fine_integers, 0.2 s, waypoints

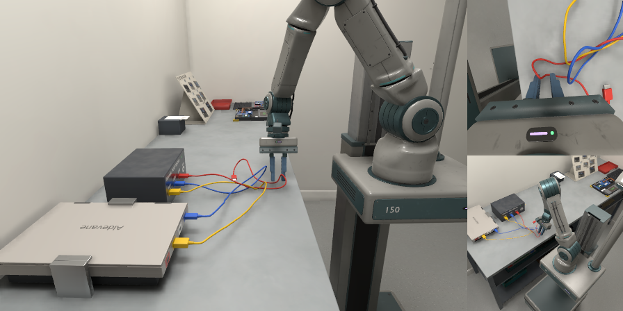R -23 -321 26, 31 -2 -95, -5 -100 0, 20. Base. Camera 841 -433 398, -94 -2 -33, -1 100 -3
-2273,-32104,2612,30938,-791,4918,1965,0,0,0

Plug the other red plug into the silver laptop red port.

-2948,-32371,4506,30968,-654,4786,2966,4,0,-3
